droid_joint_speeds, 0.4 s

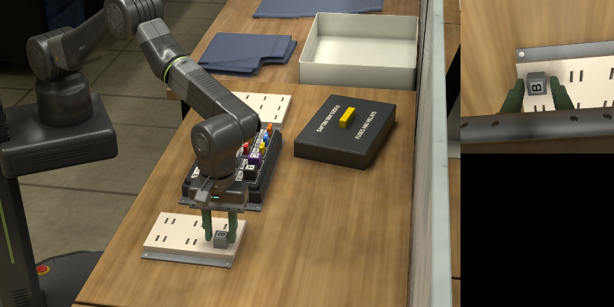R joints 67 68 38 0 73 -126, 277 -685 46, 0 0 -100, -85 52 0, 39. Torso joints 487. Base. Camera -73 -1904 963, 26 83 -50, 95 -32 -4

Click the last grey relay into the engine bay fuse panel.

[0.00, 0.03, 0.00, 0.00, -0.03, 0.00, 0.65, 0.000, 0.000, 0.000, 0.000]
